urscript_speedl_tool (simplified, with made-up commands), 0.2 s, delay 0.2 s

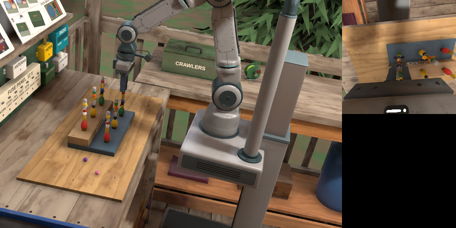R -89 707 1446, 0 100 0, -16 0 -99, 13. Base. Camera 865, 7 48 87, 99 -14 0

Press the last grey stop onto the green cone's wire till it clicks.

speedl(in_tool([0.001, 0.001, -0.008, 0.00, 0.00, 0.00]), a=5)
rq_move(139)
set_base([0.000, 0.000, 0.00])
